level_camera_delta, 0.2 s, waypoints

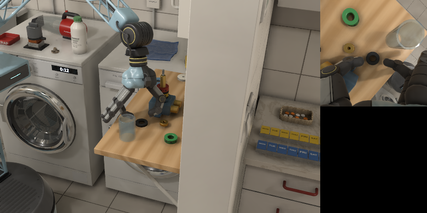R -47 797 1199, 6 95 -30, -95 -3 -30, 50, tips 0 -37 160, 30 125 157, 0 36 162, -30 122 160. Base. Camera 1799, 1 53 85, 100 -2 0

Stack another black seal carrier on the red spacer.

R500517502500500500500t500500500i500499500m500500500r500504496 B500500500
